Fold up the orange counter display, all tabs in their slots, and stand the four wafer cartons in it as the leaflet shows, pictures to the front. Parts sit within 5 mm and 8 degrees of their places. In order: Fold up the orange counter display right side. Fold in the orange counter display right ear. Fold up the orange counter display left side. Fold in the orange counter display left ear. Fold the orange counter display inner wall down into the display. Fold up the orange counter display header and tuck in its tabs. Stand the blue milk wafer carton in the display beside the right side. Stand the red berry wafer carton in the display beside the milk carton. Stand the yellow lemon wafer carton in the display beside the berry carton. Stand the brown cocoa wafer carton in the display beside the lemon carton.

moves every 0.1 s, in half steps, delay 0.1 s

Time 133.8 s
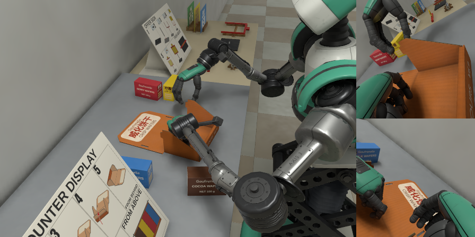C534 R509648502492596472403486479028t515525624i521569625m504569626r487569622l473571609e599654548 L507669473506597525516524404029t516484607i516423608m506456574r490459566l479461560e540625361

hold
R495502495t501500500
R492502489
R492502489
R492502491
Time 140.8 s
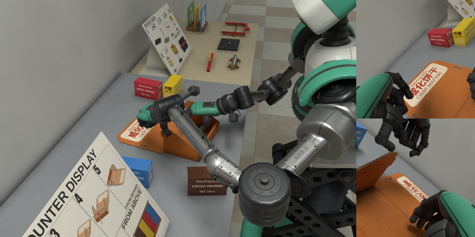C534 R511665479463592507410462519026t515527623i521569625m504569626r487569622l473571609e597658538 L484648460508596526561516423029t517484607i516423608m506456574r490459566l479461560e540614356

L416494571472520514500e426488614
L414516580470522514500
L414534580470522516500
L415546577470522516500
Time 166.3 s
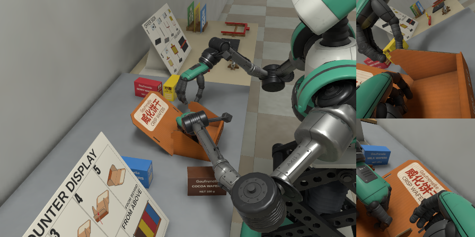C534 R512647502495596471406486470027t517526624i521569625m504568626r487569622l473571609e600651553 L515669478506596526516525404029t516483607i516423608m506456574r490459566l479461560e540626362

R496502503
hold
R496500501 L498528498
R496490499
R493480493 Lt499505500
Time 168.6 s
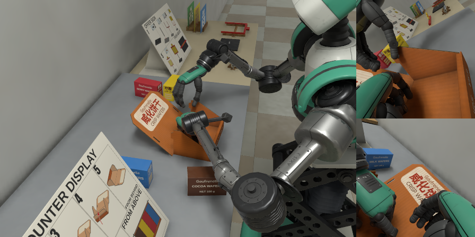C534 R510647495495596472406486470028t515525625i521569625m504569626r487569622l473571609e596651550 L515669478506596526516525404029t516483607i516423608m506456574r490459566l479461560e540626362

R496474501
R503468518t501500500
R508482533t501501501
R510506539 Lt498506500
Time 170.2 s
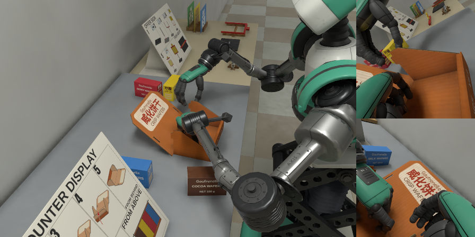C534 R511647499495596472406486470029t514524624i521569625m504569626r487569622l473571609e599651552 L515669478506596526516525404029t516484607i516423608m506456574r490459566l479461560e540626362

Lt499505499
R496502499
Rt503502500
R495502497
R496502499
Rt503503501
hold
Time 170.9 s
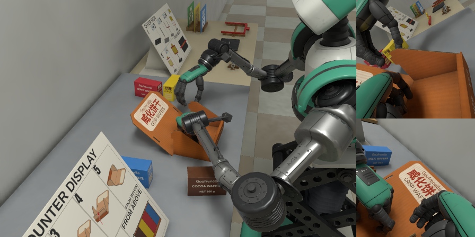C534 R511647499495596471406486470029t515525624i521569625m504569626r487569622l473571609e599651552 L515669478506596526516525404029t516484607i516423608m506456574r490459566l479461560e540626362

hold
hold
R500502508t502501499 L498512498e503496495
R501498514 L497492496
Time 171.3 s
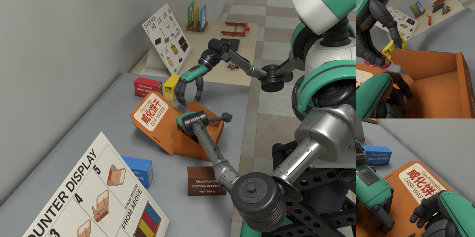C534 R511647499495596471406486470028t515526625i521569625m504569626r487569622l473571609e599651552 L515669478506596526516525404029t516484607i516423608m506456574r490459566l479461560e540626362

R503482516500502500500t500500499 L497466494t499505500
R505466507502504500500t498499500 L497436493502502498500t500501499
R510458488509514504500e477494494 L492402481495502495500t501498499
R512460469514526508500t499499500 L479382474489502494500t501497499
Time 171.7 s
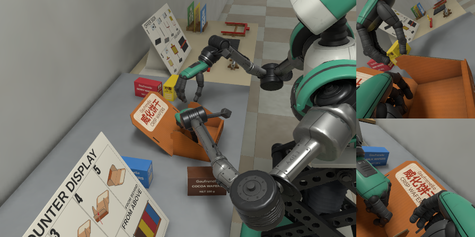C534 R512644501494596472405486471027t516527624i521569625m504569626r487569622l473571609e599650554 L514663477507596526516525404032t515487608i516423608m506456574r490459566l479461560e539623361

R515474450520538510500 L453388478483496497500
R517490440525544514500 L425404492478490502500
R516506436523544516500 L398424507475482509500e447452561
R517520438520540519500 L381436519474476513500e445448576
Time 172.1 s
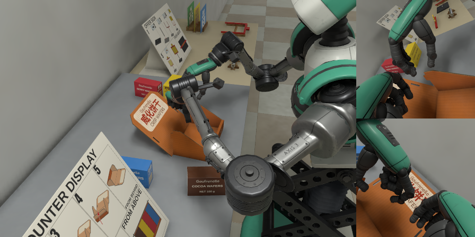C534 R514638493482598488402481493028t515526624i521569625m504569626r487569622l473571609e591650549 L505641473508598516519514403029t516484607i516423608m506456574r490459566l479461560e533614365

R514550444514528520500 L376442524474474515500e450446587
R511574453508514521500 L376446524472474515500e457446594
R508576466505504515500 L386464522474476515500e468452590
R506562477502500512500 L404486519478480514500e478464578
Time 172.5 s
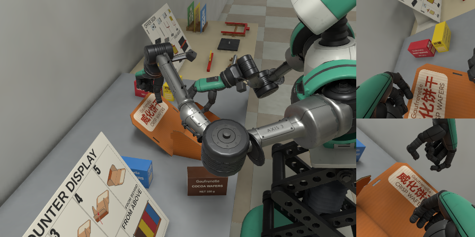C534 R516647482468595504406468511028t515526624i521569625m504569626r487569622l473571609e590653542 L479628476498600497534498406029t516484607i516423608m506456574r490459566l479461560e523603382

R502558487 L437518512488486511500e490488545
R501560496 L470542504
R500550500 L492536500499498504500
R500538500 L500514498498500502500
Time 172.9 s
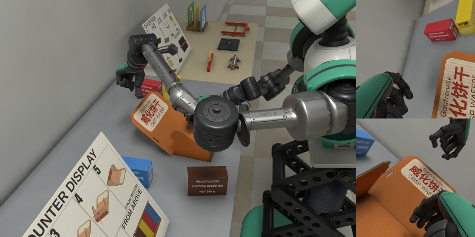C534 R517660479463593505408463511028t515526624i521569625m504568626r487569622l473571609e597656543 L465630479493599487544491411029t516484607i516423608m506456574r490459566l479461560e520600393

R500530500
R500526500 L500500500
R500524502t500497501
Rt500493502
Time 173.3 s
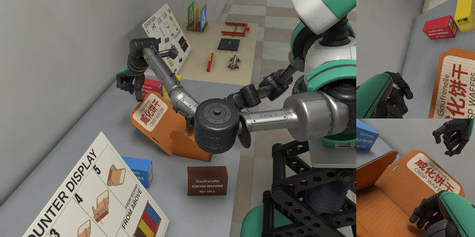C534 R517665478462593504408462511023t515531622i521569625m504568626r487569622l473571609e600657544 L465632479492599486544491411029t516484607i516423608m506456574r490459566l479461560e520600393

Rt500490503
Rt499488504
Rt499486504
Rt499484504
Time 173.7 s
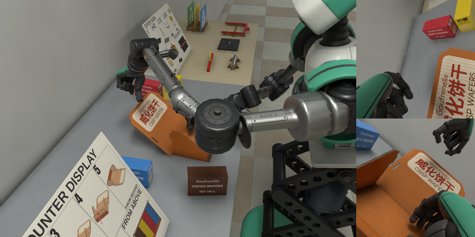C534 R517665478462593504408462510020t515533622i521569625m504568626r487569622l473571609e600657544 L465632479492599486544491411029t516484607i516423608m506456574r490459566l479461560e520600393

Rt500483503
Rt500481503 L498500498
Rt500480503
Rt499479503 L498500500
Rt499478503
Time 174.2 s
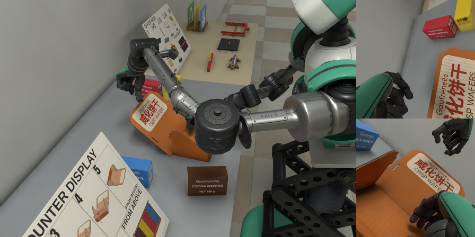C534 R517665478462592504408462511022t515532623i521569625m504568626r487569622l473571609e600657544 L465632478492599486544491411029t516484607i516423608m506456574r490459566l479461560e520600392

Rt499477503
Rt499476502 L496510501
R498526502t499475502 L492524502
Rt499474502 L490540502
Rt499473502 L490548502
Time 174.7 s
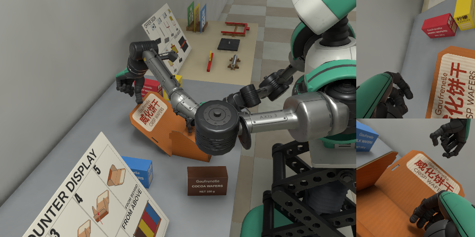C534 R517665478462592504408462511023t515530623i521569625m504568626r487569622l473571609e600657544 L465635479492599486544491411029t516484607i516423608m506456574r490459566l479461560e520601393

Rt499472502 L496546499
Rt499471502 L507538495
Rt499470501 L517526493
Rt499469501 L517514495
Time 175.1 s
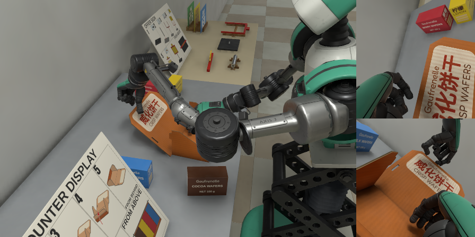C534 R517665478462592504408462511024t515530624i521569625m504568626r487569622l473571609e600657544 L465643478492599486544491411029t516484607i516423608m506456574r490459566l479461560e521605392

Rt499469501 L523494492
Rt499469501 L536470487
Rt499468501 L553450482e507478462
L567442479e510474455
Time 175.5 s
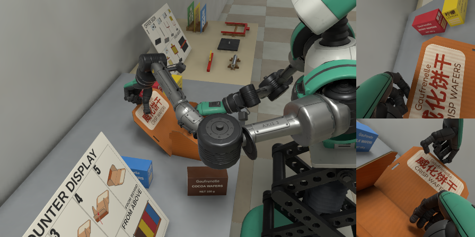C534 R516665479462592504408462511025t516529623i521569625m504568626r487569622l473571609e600657544 L472640476491599486544492411029t516484607i516423608m506456574r490459566l479461560e522606387

L577448475
R502528502t499468501 L579458475
L573468476
Rt499467501 L565478479
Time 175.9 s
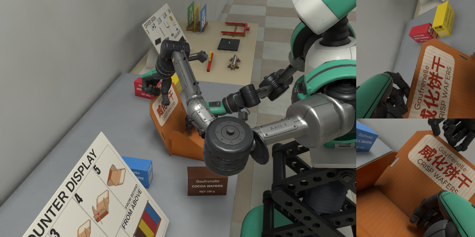C534 R516665479462592504408461511025t515528623i521569625m504568626r487569622l473571609e600657544 L488630470491599487544492411029t516484607i516423608m506456574r490459566l479461560e524602377

L557488481
L548494485
L538496487i500500499
Rt499467500 L535500491500502498500i500503499
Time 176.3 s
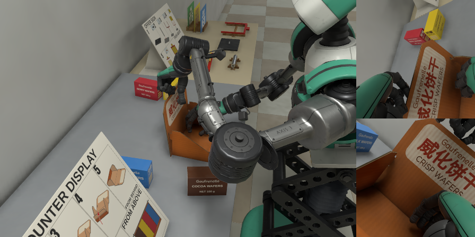C534 R516665478462592503408462511027t516527624i521569625m504568626r487569622l473571609e600657544 L499627466491599486545492411031t516484607i515419609m506456574r490459566l479461560e527601371

L532502496i501505498
Rt498472500 Li501507498
Rt498475501 Li501509498
Rt497478501
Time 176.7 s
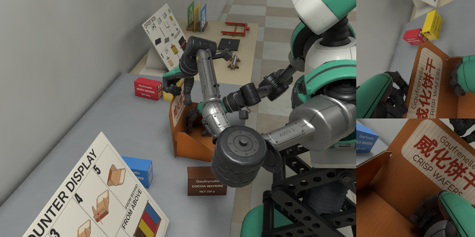C534 R517664478463593503408462511033t516521623i521569625m504568626r487569622l473571609e599656544 L502627464491599487546492411032t516484607i515417608m506456574r490459566l479461560e528601368

Rt497479501 Li502510498
R499536504t497480501 Li502511497
Rt497481501 Li502511497
Rt496482502 Li502511497
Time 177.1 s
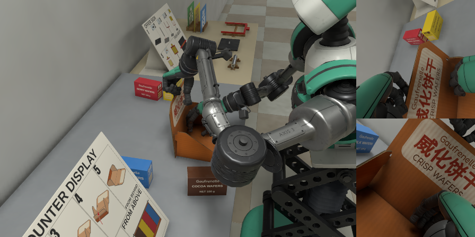C534 R517664478463593503408463511031t516522624i521569625m504568626r487569622l473571609e599657544 L502627464491599487546492411031t516484607i515419608m506456574r490459566l479461560e528601369

Rt496483502 Li502511498
Rt496483502 Li502511498
Rt496484502
L501500506i502511498
Rt496484502 L491494508e495490507
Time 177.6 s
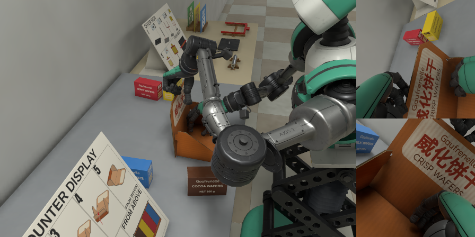C534 R517664478463593503408463511029t516524624i521569625m504568626r487569622l473571609e599657544 L502627465491599487546492411030t516484607i516422607m506456574r490459566l479461560e528601369

Rt496485501 L483480507500506498500
L481460506502506500500
R497530505t495485501 L493458505509510496500i501507497
R502520500 L511476502517514493500i500499500
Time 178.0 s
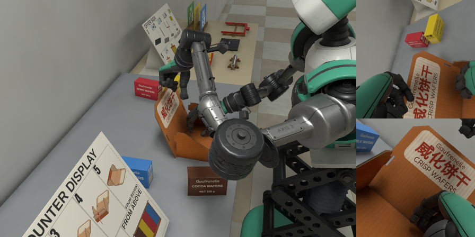C534 R517664478463593503408463511028t516525624i521569625m504568626r487569622l473571609e600657544 L500621466492599488543492410025t516484607i517431606m506456574r490459566l479461560e527599371

R504508499t495485502e498498502 L522502500522518488500i499493502
R504496499 L532522498524520487500i499492502
R504480501 L536538499526520487500
R503460504 L541552500528520486500
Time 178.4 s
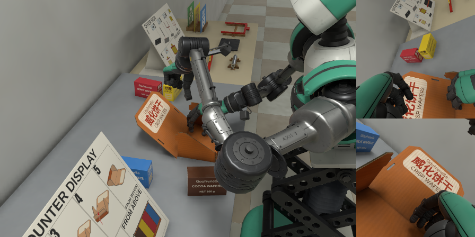C534 R518663478463593504408463511034t513520625i521569625m504568626r487569622l473571609e599657544 L505622466500600504531504405029t516484607i516424607m506456574r490459566l479461560e530602365

R500442508t501500500 L536554499524518487500
R497436515t503510499 L526546499518514488500
R497450515t503512499 L514530499511508492500
R498474509t502509499
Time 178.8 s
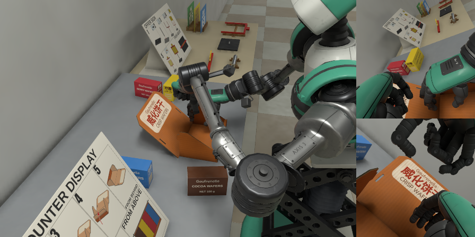C534 R518652480463593504408463511035t513519625i521569625m504568626r487569622l473571609e595656543 L513632467510598519521516404029t516484607i516423608m506456574r490459566l479461560e537609357

hold
L500502500500500500500
hold
hold
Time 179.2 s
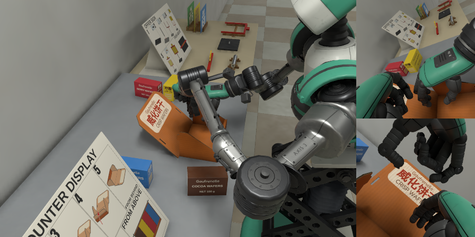C534 R518650481463593504408463511029t514525625i521569625m504568626r487569622l473571609e594655543 L513633467511597520520517404029t516484607i516423608m506456574r490459566l479461560e538610356

L500500500
hold
R504500499 L504498499
hold
R504500499 L502500500
hold
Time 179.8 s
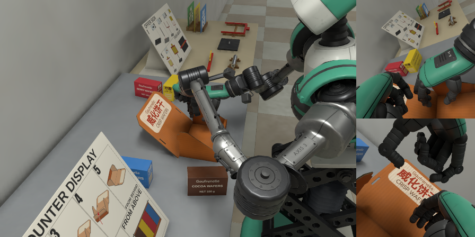C534 R518650480463593504408463511029t514525625i521569625m504568626r487569622l473571609e594655543 L513633466511597520520517404029t516484607i516423608m506456574r490459566l479461560e538610356

hold
R497498505497492496500e501490516 L498496490
R492496510495484493500 L496494478
R487492515491476487500 L499498476
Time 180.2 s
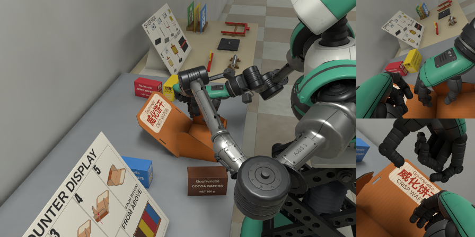C534 R518650481464593503407464509029t514525625i521569625m504568626r487569622l473571609e594654544 L513632466511597520520517404029t516484607i516423608m506456574r490459566l479461560e538610356

R485492517489472486500 L507508482
R483492519487470484500 L516514497
R483492519487468484500 L523522512
R483490519487468484500 L520534521
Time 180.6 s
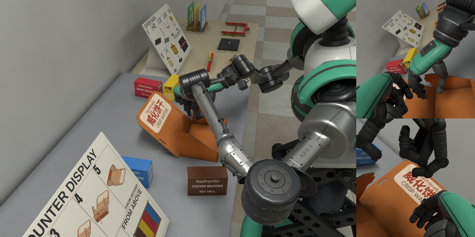C534 R515649483474596490404473493029t514525625i521569625m504568626r487569622l473571609e595651551 L514633462511597520520517404029t516484607i516423608m506456574r490459566l479461560e541609353

R483490519487470484500 L513548524
R483490519487470484500 L509564527502500502500e498520509
R483490519487470486500 L510580531507500503500e502526508
R490492522490476490500 L510588529509500506500
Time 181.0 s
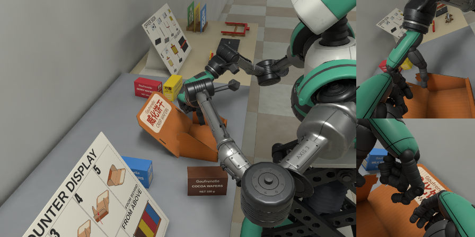C534 R512647487489597477405483473029t514525625i521569625m504568626r487569622l473571609e595646556 L518643467510597520520518404029t516484607i516423608m506456574r490459566l479461560e541613354

R497494525493486493500 L509590527509500506500
R501496516 L506576523509498506500
L504560520505498505500
R502500500500500500500 L503546514503500504500
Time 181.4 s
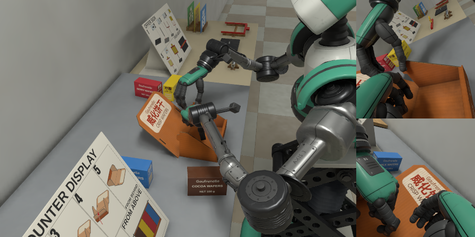C534 R511646491497596471408486463029t514525625i521569625m504568626r487569622l473571609e595643559 L519661473507596526520524405029t516484607i516423608m506456574r490459566l479461560e542620356

L500538510
L499532506
L500524502
R500500500 L502520498
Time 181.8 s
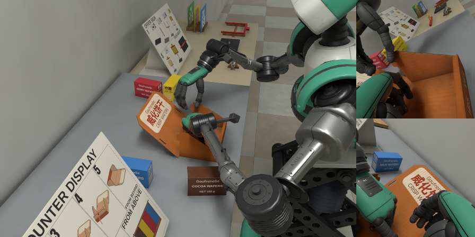C534 R512646491497596471408486463029t514525625i521569625m504568626r487569622l473571609e595643559 L519669476506596527519526405029t516484607i516423608m506456574r490459566l479461560e542624358

L500522498
L500522500
L500522500
hold
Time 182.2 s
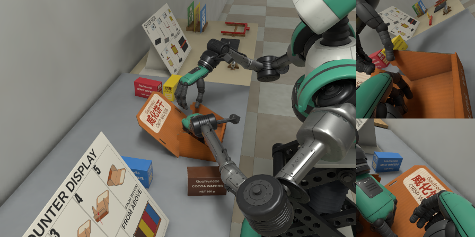C534 R512646491497596471408486463029t514525625i521569625m504568626r487569622l473571609e595643559 L519669476505596527519525405027t516482606i516423608m506456574r490459566l479461560e542624359

Lt500503501
hold
Lt500504502
R496500503
R494500503
Lt500504501
R496500501 Lt500505501
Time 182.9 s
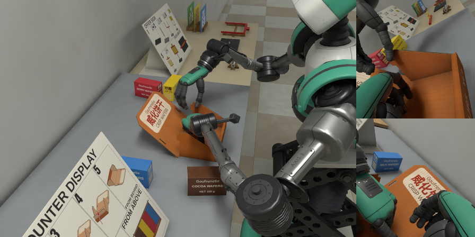C534 R512646491497596471408486463029t514525625i521569625m504568626r487569622l473571609e595643559 L519669476505596526519525405028t516482607i516423608m506456574r490459566l479461560e542624359

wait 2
R496502503 Lt500505501
R497506505500502500500
R497506507
Lt500506501
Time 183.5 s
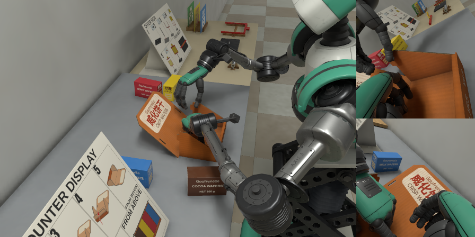C534 R511646492497596471408486464029t515525625i521569625m504568626r487569622l473571609e595643559 L519669476505596526519525405028t516483607i516423608m506456574r490459566l479461560e542624359

R497502505
hold
hold
hold
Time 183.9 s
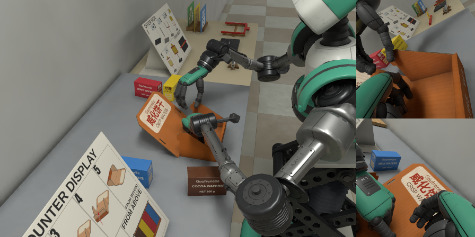C534 R511647492497596471408486464028t516526625i521569625m504568626r487569622l473571609e596643559 L519669476505596526519525405028t516483607i516423608m506456574r490459566l479461560e542624359

hold
R498500502
Lt500506500
hold
Lt500507500
hold
Rt499499499
hold
Rt498498500 L502522498
R497502496 L501506496
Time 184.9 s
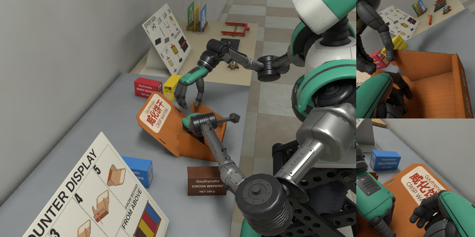C534 R512646492497596471408486464028t515526624i521569625m504568626r487569622l473571609e596643559 L519669476505596526519525405029t516483607i516423608m506456574r490459566l479461560e542624359

R495500493 L501490494
L498474490
R499496496t500501500 L497456484502498500500t500500499
R501496494t501501500 L496434478494496499500t500496499
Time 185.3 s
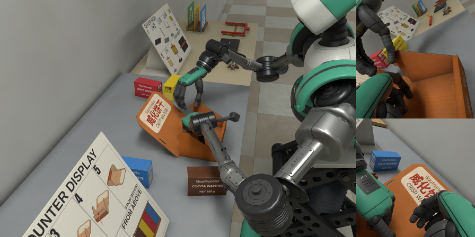C534 R511646492497596471408486464029t514524624i521569625m504568626r487569622l473571609e595644559 L519667475506596526520525405034t516489608i516423608m506456574r490459566l479461560e542623358

R500498492500502500500 L493418475485494499500t500496499e488456490
R502502489502506502500 L488412472478492500500t500497499
R508504488507510505500 L483422465472490501500
R517506482512518508500 L476442452469490506500
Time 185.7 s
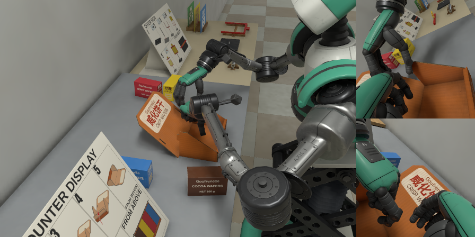C534 R511646490496596472407486466029t515525624i521569625m504568626r487569622l473571609e594644558 L518651469504598518523516404030t516484607i516423608m506456574r490459566l479461560e540615356

R520508478514524511500 L472466438469490510500
R523508471517526513500 L468486431472488512500
R523508471519528513500 L471500432476490511500
R521510473517528513500 L478512449483494507500
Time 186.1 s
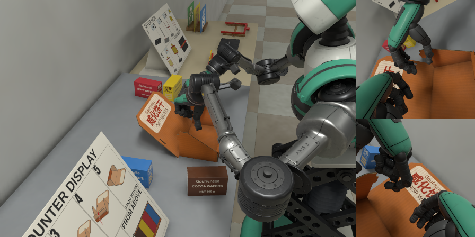C534 R514647486485597483404482479029t515525624i521569625m504568626r487569622l473571609e594646556 L511643457497600497531498405029t516484607i516423608m506456574r490459566l479461560e540609354

R519514474515528515500 L486518470491496504500
R521528472512526518500e499520474 L493514487494498503500
R521540473508524519500
R516540479503518518500
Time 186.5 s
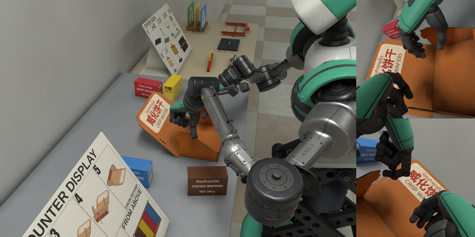C534 R518651481472596498404472496029t515525624i521569625m504568626r487569622l473571609e593650550 L508646449494599489534491406029t516484607i516423608m506456574r490459566l479461560e542608351

R511534486501512514500
R507538493500506508500
R502542498
R500540500
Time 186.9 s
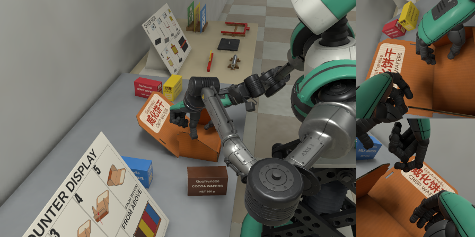C534 R520659478463593502407463505029t515525624i521569625m504568626r487569622l473571609e598654547 L508646449493599488534491406029t516484607i516423608m506456574r490459566l479461560e542608351

R500534500
R500526500
R500522502
R498522502
